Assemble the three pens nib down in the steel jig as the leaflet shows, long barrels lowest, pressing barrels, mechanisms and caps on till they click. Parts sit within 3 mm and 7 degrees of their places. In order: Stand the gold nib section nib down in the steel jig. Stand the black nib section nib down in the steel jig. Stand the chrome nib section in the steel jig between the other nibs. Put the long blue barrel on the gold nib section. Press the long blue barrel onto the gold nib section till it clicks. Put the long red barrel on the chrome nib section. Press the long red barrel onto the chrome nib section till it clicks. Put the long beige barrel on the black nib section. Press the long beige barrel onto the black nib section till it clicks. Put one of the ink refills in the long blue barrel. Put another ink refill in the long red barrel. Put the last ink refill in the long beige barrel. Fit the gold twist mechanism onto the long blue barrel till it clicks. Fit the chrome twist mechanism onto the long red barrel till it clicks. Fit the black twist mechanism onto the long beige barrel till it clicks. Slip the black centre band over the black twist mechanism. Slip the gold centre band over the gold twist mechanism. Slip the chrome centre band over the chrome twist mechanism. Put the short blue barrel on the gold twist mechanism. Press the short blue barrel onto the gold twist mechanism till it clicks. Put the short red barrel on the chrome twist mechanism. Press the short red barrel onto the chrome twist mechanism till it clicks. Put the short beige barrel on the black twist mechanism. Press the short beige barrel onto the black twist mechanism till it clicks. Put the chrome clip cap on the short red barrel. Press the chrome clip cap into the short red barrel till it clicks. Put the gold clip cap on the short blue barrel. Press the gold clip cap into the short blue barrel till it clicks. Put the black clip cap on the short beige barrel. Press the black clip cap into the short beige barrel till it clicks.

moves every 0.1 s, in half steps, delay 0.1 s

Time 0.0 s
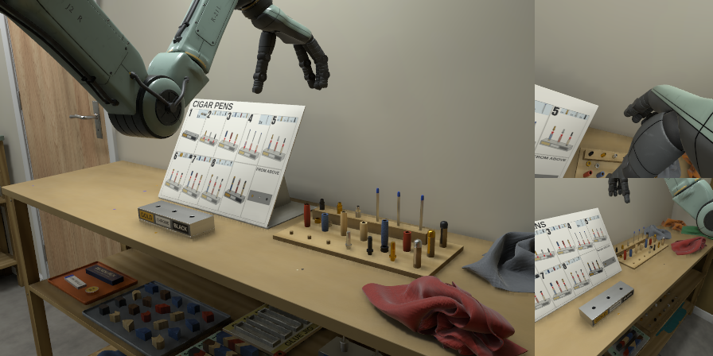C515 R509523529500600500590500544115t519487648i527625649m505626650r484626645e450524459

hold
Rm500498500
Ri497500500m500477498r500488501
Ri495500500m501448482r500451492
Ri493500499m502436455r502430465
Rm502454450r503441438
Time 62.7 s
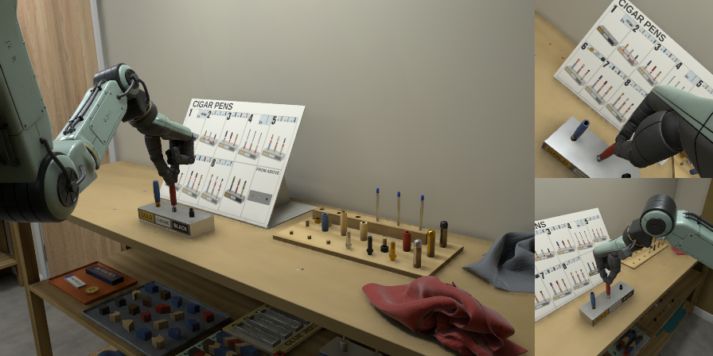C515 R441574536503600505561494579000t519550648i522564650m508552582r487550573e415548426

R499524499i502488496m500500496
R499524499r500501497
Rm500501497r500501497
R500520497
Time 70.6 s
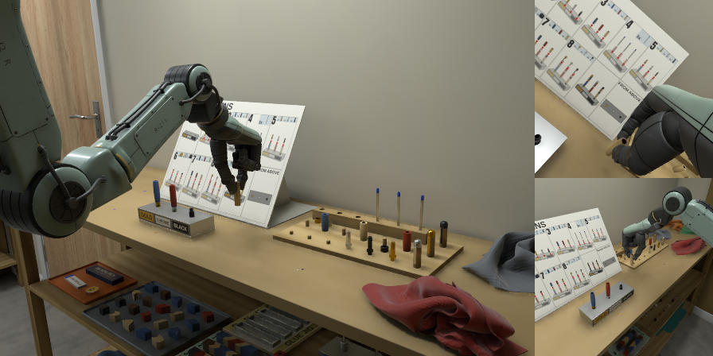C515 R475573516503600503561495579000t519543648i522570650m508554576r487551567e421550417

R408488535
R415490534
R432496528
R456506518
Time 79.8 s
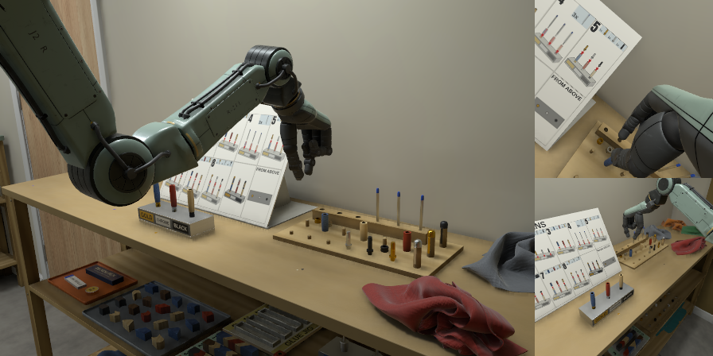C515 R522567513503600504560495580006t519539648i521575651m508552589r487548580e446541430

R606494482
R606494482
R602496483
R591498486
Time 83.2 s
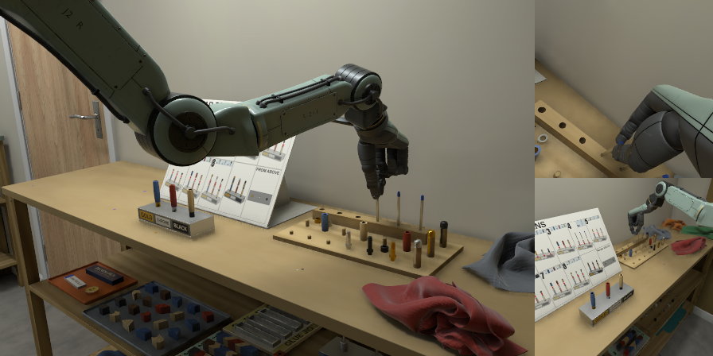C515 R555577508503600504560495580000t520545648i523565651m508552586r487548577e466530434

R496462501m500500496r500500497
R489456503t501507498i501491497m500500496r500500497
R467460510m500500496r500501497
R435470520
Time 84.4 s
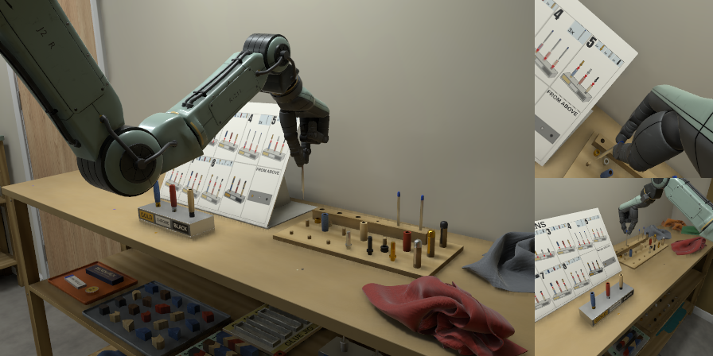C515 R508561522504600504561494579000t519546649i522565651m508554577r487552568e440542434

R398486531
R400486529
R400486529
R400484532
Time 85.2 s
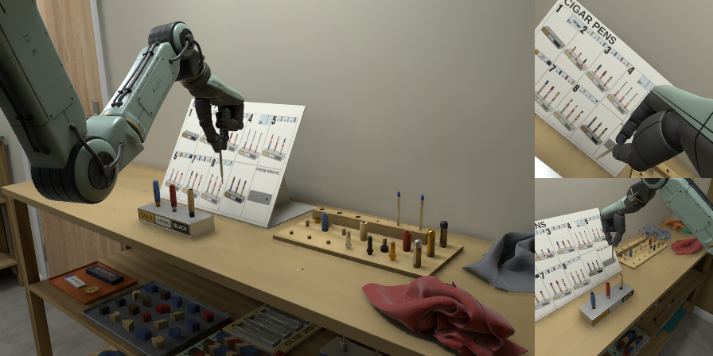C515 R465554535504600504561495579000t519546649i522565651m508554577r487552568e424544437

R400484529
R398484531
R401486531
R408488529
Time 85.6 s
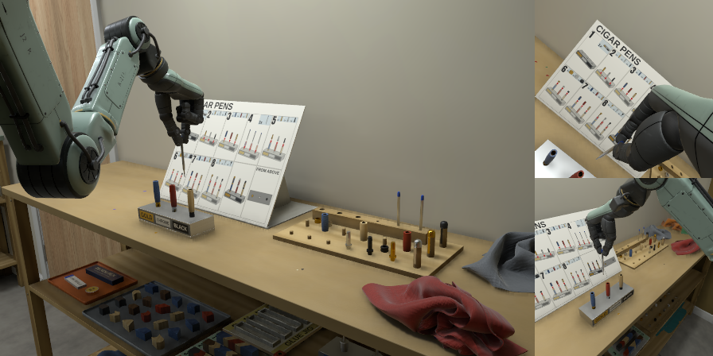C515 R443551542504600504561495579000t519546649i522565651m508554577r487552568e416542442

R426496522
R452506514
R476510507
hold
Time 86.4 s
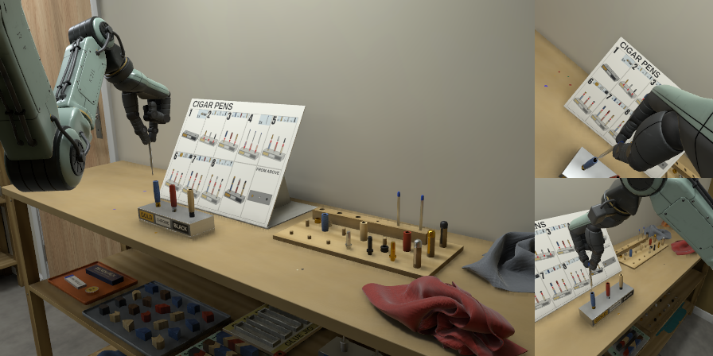C515 R428551546503600504560495579000t519546649i522565651m508554577r487552568e412542444

R506518500
R503514500
R501516501
R500524500500502500500
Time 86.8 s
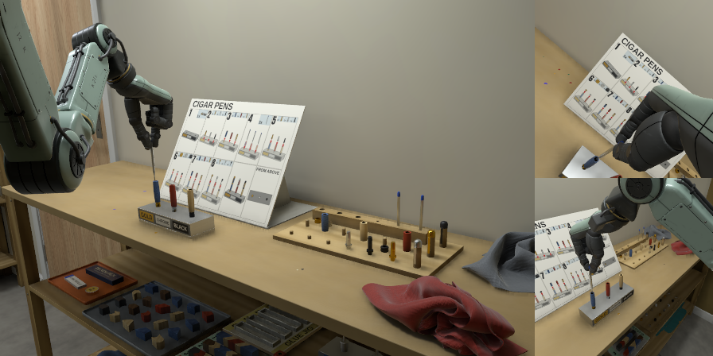C515 R429555546503600504560495580000t519546649i522565651m508554577r487552568e412542443

R500530500
R500532500
R500530500
R500524500
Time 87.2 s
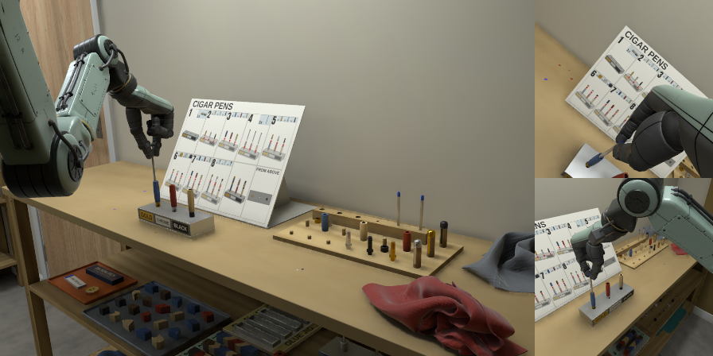C515 R429563547503600503561495579000t519546649i522565651m508554577r487552568e412543440

R500516500
R500514500
R499518499
R500520497
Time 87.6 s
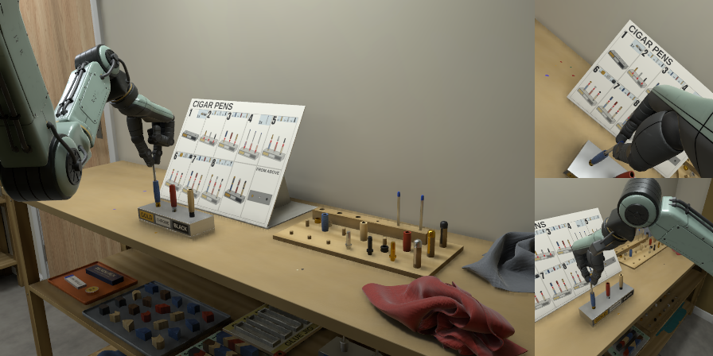C515 R429567546503600503561495579000t519546649i522565651m508554577r487552568e412544439

R501524499
R500528500t503507498i501492498
R500528500
R500524500
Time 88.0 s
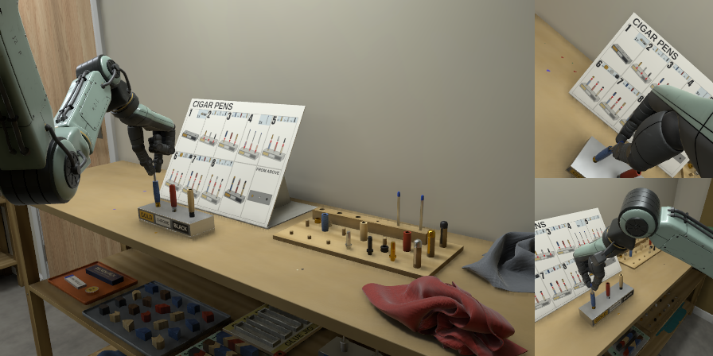C515 R429572546503600503561495579000t520546649i522565651m508554577r487552568e412545437

R500514500
hold
hold
hold
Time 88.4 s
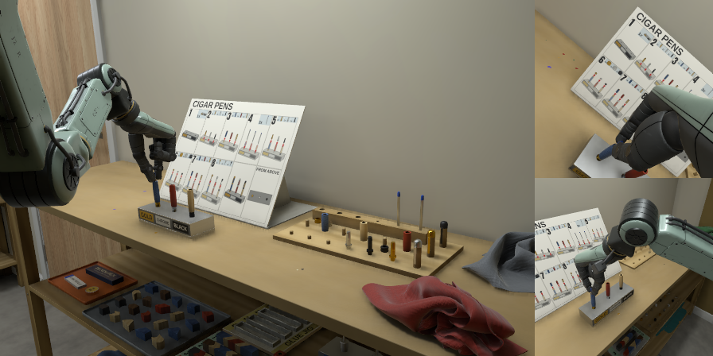C515 R429574546503600504561495579000t520545649i522565651m508554577r487552568e412545436

Rt500504499i500496499
Rt499500500i500499500
Rt500499500i500501500
hold
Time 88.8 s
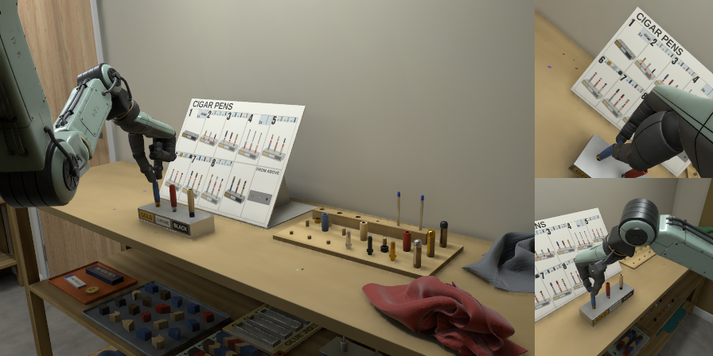C515 R429574546503600504561495579000t520544649i522566651m508554577r487552568e412545436

Rt501499500i500503500
Ri499507501
Rt501497499i499509499m500500501r500500501
Rt500493499i499510498m500499506r500498505
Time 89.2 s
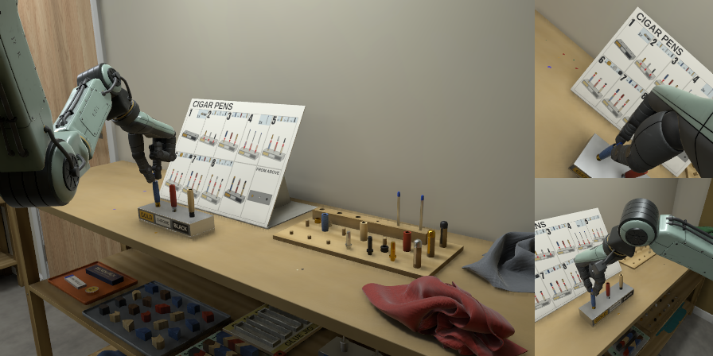C515 R429574546503600504561495579000t520542649i522568652m508554577r487552568e412545436

Rt499494500i499509498m500498509r500497508
Rt499498500i499505500m500497506r500497508
R500492500i500501501m500499504r500499506
R500476500t500502500i500498500m500500503r500500504
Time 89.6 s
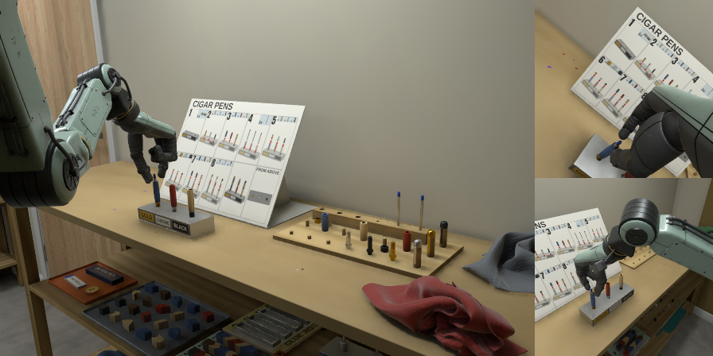C515 R429573546503600504561495579006t520537648i521575650m508551585r487548578e412545436

R510462496i500498500
R528458492m500501502
R552470482m499501502
R578486473
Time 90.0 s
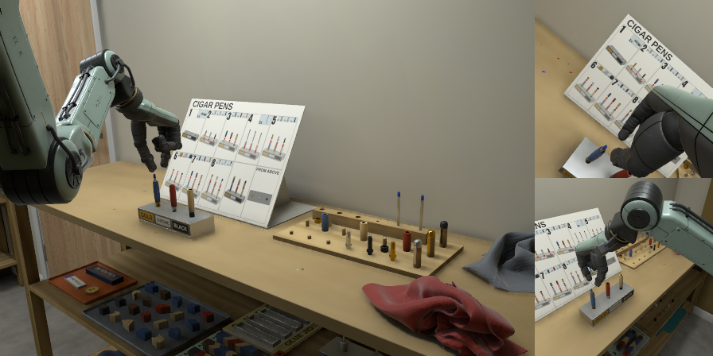C515 R435566544503600504561495579005t520538649i521574650m508552588r487549579e414545437

R595496468
R599500466
R596500466500500500500m500500501
R596500466
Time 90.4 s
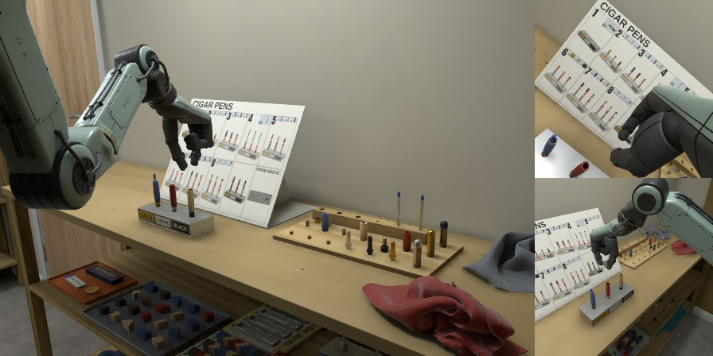C515 R459566536502600504561495579005t520538649i521574650m508552589r487549579e420546433

R596500466
R596500466
R598500468
R598498468
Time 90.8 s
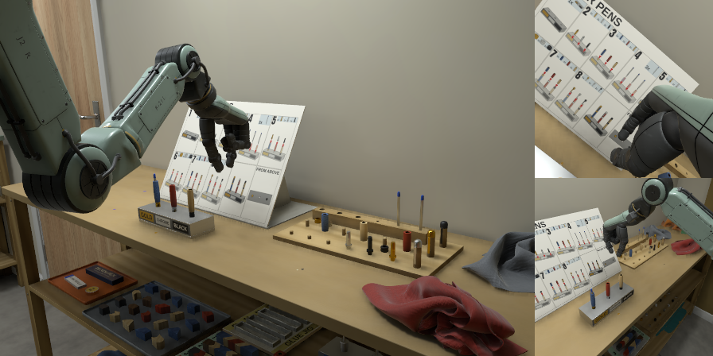C515 R478566530503600504561495579005t520538649i521574650m508552590r487549579e427546431

R596498466
R595500465
R596500466
R598500468
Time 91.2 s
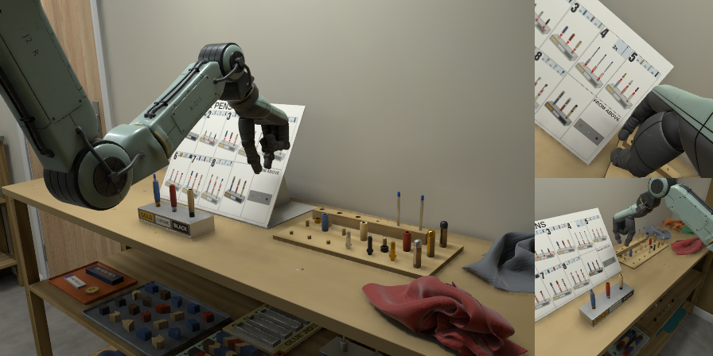C515 R503565521502600504561495579005t520538649i521574650m508552590r487549579e435544431

R598500465
R596498466
R596500466
R596500466
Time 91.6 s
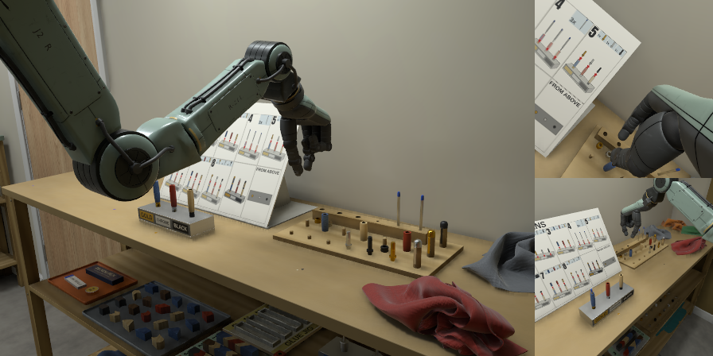C515 R522566515502600504561496579005t520538649i521574650m508552590r487549579e446540432

R596498466
R596498466
R596498466
R596500466
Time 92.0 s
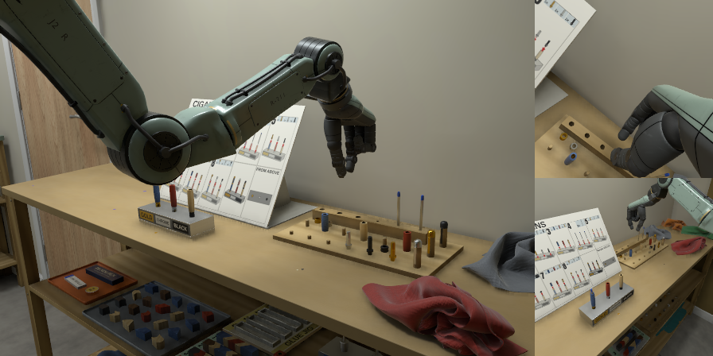C515 R546566506502600504561496579005t520538649i521574650m508552590r487549579e459534432

R593500466501500499500
R586502471
R568506478
R542512486
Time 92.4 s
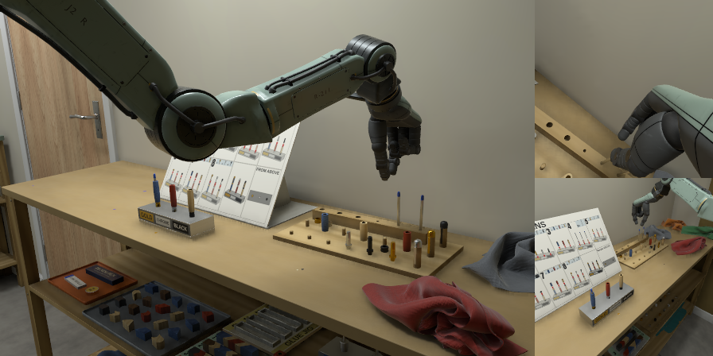C515 R562566501502600504561495579005t520538649i521574650m508552590r487549579e472526432

R520512492
R506506497
hold
hold
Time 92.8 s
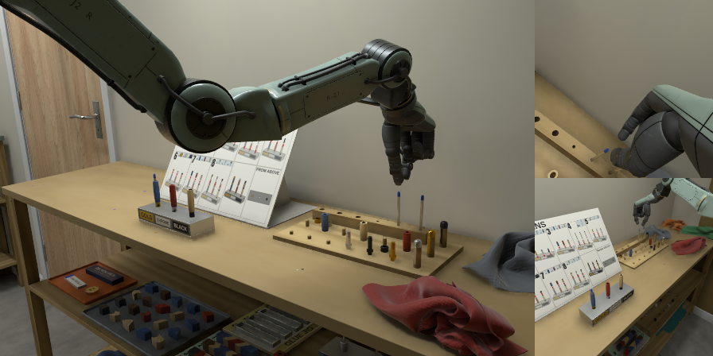C515 R565568500503600504561495579005t520538649i521574650m508552590r487549579e473525432

hold
R496512501
R492524503
R493532501
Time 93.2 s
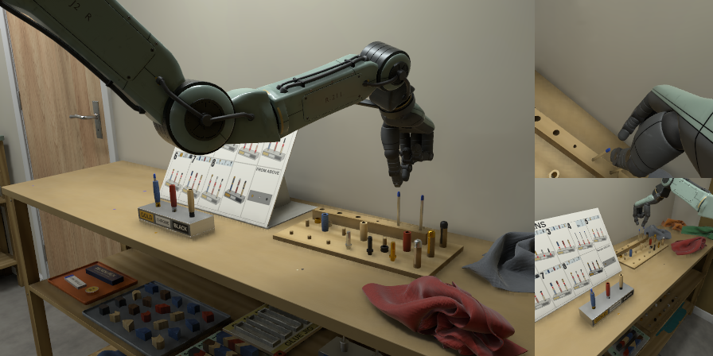C515 R564571500503600504561495579005t520538649i521574650m508552590r487549579e472526432

R496534501
R499530501
R500524500
R500514500
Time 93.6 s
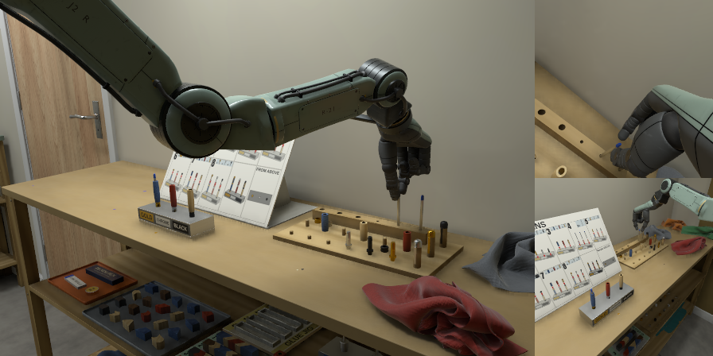C515 R564578500503600504561495579005t520538649i521574650m508552590r487549579e471527431

hold
hold
Rt499502500i500498500
Rt500505500i501495500
hold
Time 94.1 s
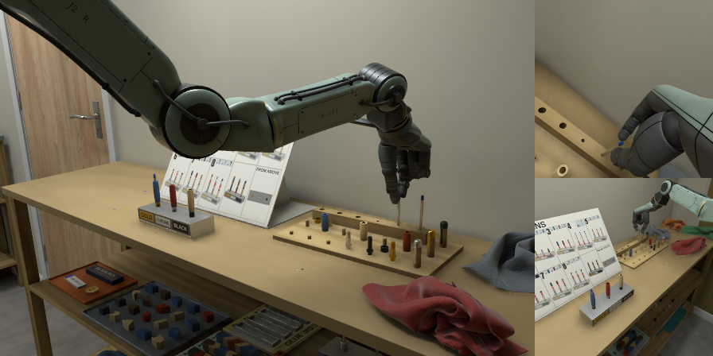C515 R564578500503600504561495579002t519540649i521572650m508552590r487549579e471527431

Rt500505500i501495500
Rt500504500i500495500
Rt500504500i500495500
Rt500501500
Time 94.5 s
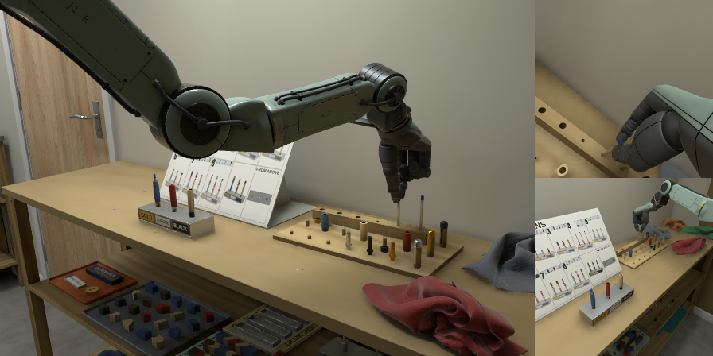C515 R564578500503600504561495579000t520545649i522567651m508552590r487549579e471527431

Rt500504498i501496498m500500499
Rt500507497i501493497m500500496r500500496
Rt501508497
R500496500m500500496
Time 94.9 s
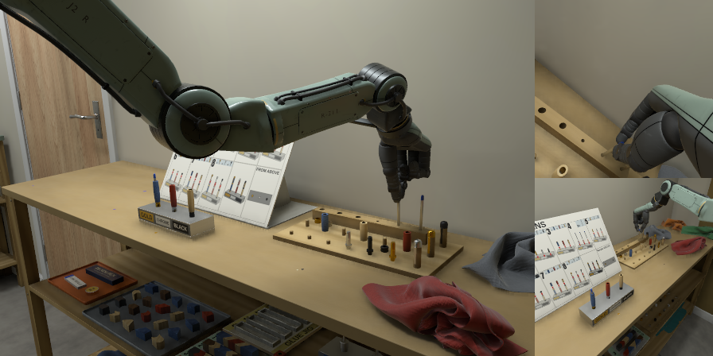C515 R564578500503600504561495579000t519545648i522565650m508552586r487549576e471527431

R500484500m501500496r500500497
R499468501r500500497
R493458501m500500496r500500497
R483456503m500500496r500501497
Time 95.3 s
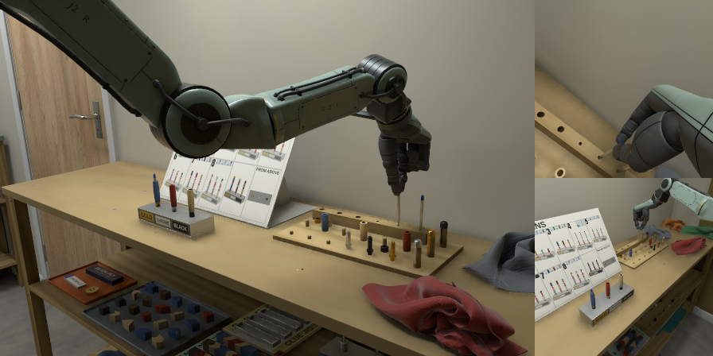C515 R563572500503600504561495579000t519546648i522566650m508552582r487549573e471527431

R455464511
R425476524m500501497r500501497
R407484528
R401484528
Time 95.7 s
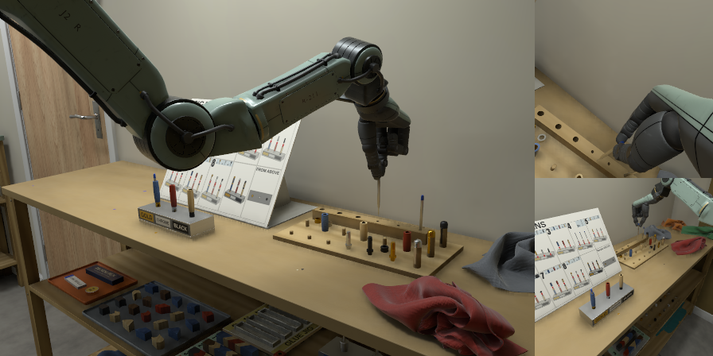C515 R546565505504600505561494579000t519546648i522566650m508553578r487550569e462533431

R398486528m500501499r500501499
R400488529
R400488529
R400486529499498501500
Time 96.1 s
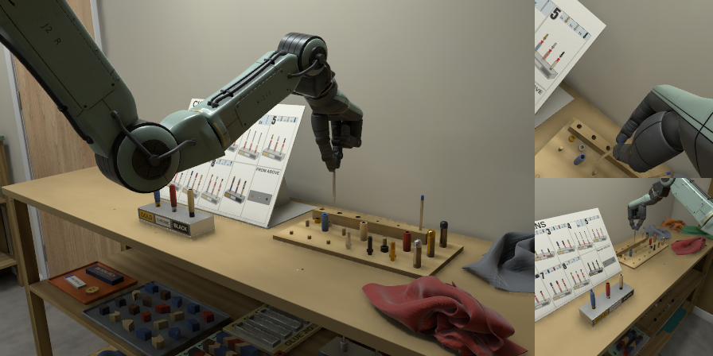C515 R526562511504600505561494579000t519546648i522566650m508554577r487551568e448540431

R400486529
R400486529
R398486528499500501500
R401486528
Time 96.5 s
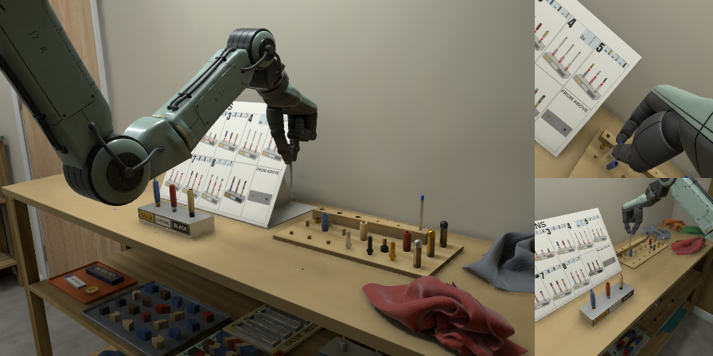C515 R504558517504600504561494579000t519546648i522566650m508554577r487551568e438543430

R401486528
R400486529
R401486528
R401486528
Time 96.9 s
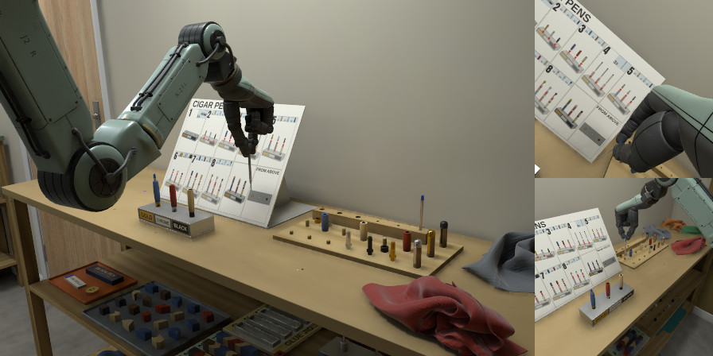C515 R479555524504600504561494579000t519546648i522566650m508554577r487551568e429545431

R401486528
R401486528
R400486529
R402484529
